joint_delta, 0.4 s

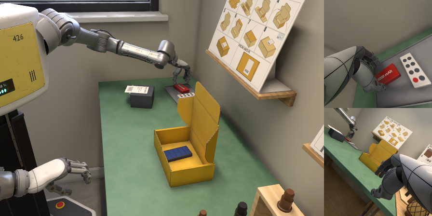R joints 6 55 -56 141 13 -26 21, 384 -62 901, 25 47 -85, 39 75 53, 45, tips 14 20 134, 25 81 136, 6 81 135, -12 81 131. L joints -28 63 17 94 31 -60 58, 329 829 863, -7 8 -99, -52 -86 -3, 60, tips 12 -13 134, 25 -89 136, 7 -89 136, -11 -89 132. Torso joints 752. Base. Camera 853 -452 1495, -38 77 -51, 89 46 3

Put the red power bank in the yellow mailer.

R500500500500500500500501t500500500i500500500m500500500r500500500 L520494477480482504501499t500500500i501500500m500500500r500500500 B500500500
